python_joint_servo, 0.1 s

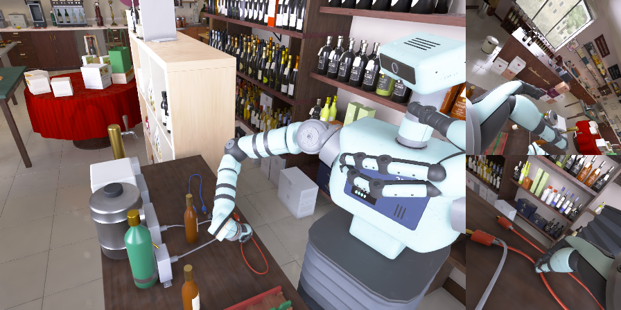R joints 24 65 -60 104 -138 121 16, 200 -365 15, -11 -23 -97, -98 20 7, 0, tips 11 37 105, 17 41 105, 3 45 106. L joints 89 71 -34 98 138 -66 122, 427 94 697, -17 -99 -4, -90 14 42, 81, tips 13 10 103, 18 -89 104, 3 -89 105. Torso joints 372. Base. Camera 713 198 822, -55 -67 -50, -78 63 2
right.servo_j([0.419, 1.140, -1.040, 1.823, -2.415, 2.115, 0.275])
right.gripper.move(0.000)
right.move_thumb(0.011, 0.037, 0.105)
right.move_index(0.017, 0.041, 0.105)
right.move_middle(0.003, 0.045, 0.106)
left.servo_j([1.548, 1.234, -0.592, 1.715, 2.400, -1.149, 2.130])
left.gripper.move(0.081)
left.move_thumb(0.013, 0.010, 0.103)
left.move_index(0.018, -0.089, 0.104)
left.move_middle(0.003, -0.089, 0.105)
torso.move(0.372)
base.move(0.000, 0.000, 0.000)

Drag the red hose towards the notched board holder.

right.servo_j([0.442, 1.097, -1.053, 1.817, -2.427, 2.129, 0.307])
right.move_thumb(0.015, 0.058, 0.097)
right.move_index(0.016, 0.032, 0.101)
right.move_middle(0.003, 0.037, 0.102)
left.servo_j([1.548, 1.233, -0.592, 1.713, 2.401, -1.150, 2.129])
